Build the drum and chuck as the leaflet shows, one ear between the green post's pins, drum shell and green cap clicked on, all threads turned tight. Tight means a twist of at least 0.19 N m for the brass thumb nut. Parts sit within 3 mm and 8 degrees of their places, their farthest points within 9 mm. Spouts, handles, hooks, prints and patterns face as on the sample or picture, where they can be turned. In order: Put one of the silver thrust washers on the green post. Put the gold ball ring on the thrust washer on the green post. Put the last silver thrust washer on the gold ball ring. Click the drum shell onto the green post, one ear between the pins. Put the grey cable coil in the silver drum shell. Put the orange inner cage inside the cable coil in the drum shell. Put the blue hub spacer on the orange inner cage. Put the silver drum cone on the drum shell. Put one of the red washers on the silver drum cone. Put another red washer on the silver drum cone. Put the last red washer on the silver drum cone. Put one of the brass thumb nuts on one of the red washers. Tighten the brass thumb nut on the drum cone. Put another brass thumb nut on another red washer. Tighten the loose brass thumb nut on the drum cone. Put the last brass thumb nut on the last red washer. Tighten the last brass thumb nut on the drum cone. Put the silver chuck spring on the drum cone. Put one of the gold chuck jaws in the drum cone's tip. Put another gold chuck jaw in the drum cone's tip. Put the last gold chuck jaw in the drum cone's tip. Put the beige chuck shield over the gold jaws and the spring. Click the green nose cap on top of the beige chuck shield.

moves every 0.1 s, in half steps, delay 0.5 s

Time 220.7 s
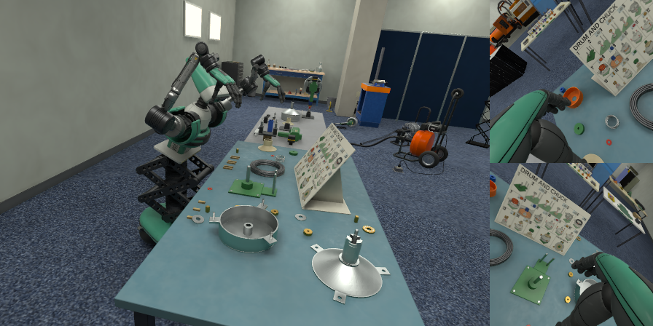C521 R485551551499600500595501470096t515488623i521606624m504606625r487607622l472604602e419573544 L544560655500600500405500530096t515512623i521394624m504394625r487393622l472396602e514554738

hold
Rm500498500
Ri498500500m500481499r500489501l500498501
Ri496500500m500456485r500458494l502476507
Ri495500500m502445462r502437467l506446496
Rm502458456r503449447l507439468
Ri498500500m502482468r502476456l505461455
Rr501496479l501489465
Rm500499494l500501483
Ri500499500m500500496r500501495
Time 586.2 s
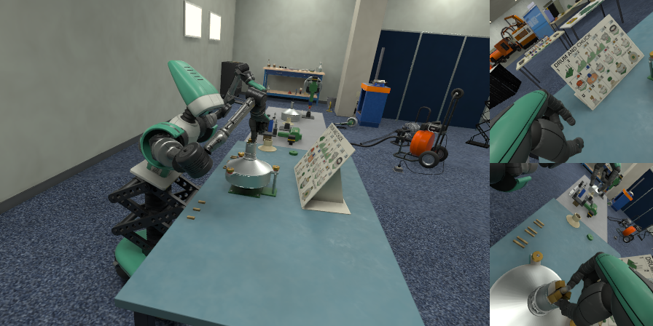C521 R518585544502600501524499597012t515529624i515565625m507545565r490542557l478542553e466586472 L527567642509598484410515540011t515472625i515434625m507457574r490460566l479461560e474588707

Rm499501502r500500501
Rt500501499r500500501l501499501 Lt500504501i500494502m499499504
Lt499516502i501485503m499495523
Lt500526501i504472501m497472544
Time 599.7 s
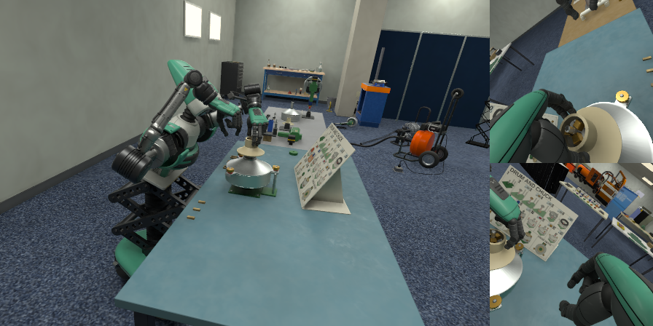C521 R494567495515598509599485498011t515528624i515566625m506543574r490540566l479539560e420588459 L516587543499600500469499595061t516494625i524417626m507418626r490457557l478460552e515568646

hold
L499496502
L499480502
L500460500
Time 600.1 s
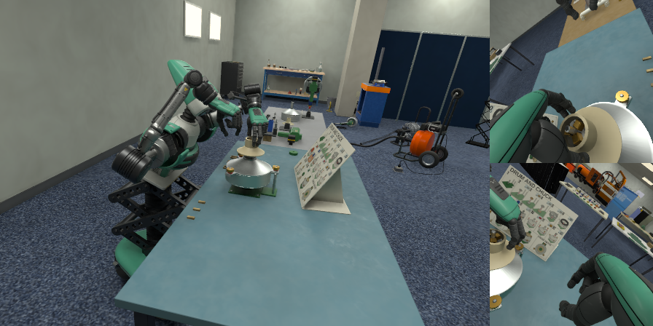C521 R494567495515598509599485498011t515528624i515566625m506543574r490540566l479539560e420588459 L516587543499600500469499595064t515493625i524414626m507414626r490460563l479461556e515568646

L498444499
L501440503t500501500i500498500m500498500
L507460514
L518488531500498500500
L531504557500494500500e498508549
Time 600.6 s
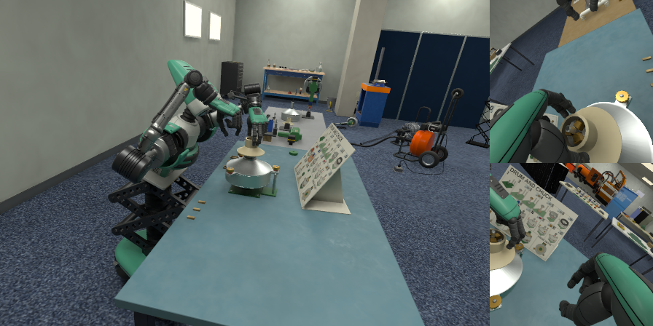C521 R494567495515598509599485498011t515528624i515566625m506543574r490540566l479539560e420588459 L516586543499600500469499595064t515493625i524414626m507414626r490460566l479461559e515567646

L542506577500492500500
L548504590500486500500
L550508594500480500500
L552508595500476500500e481518574
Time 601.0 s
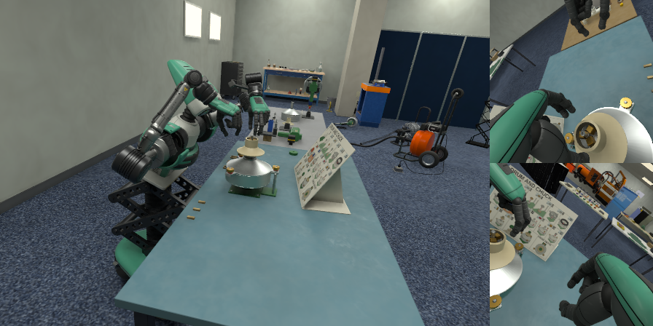C521 R494567495515598509599485498011t515528624i515566625m506543574r490540566l479539560e420588459 L517575543499600500469499595065t515493625i524413626m507413626r490460566l479461559e513564644

L553506593501476498500e478516569
L553506593503476499500e475518565
L552508595502476501500
L552508595502476501500
